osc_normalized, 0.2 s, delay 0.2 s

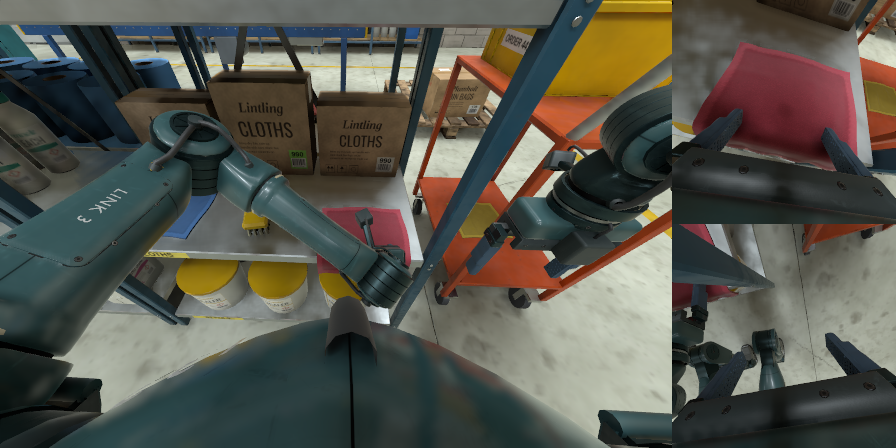R 298 -258 709, 0 0 -100, 0 -100 0, 110. L 416 -49 578, 73 4 -68, 5 -100 0, 110. Camera 108 4 1005, 67 3 -74, 5 -100 0

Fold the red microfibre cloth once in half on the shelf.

[0.000, 0.000, 0.000, 0.000, 0.000, 0.000, -1.00, 0.000, 0.000, 0.000, 0.000, 0.000, 0.000, -1.00]
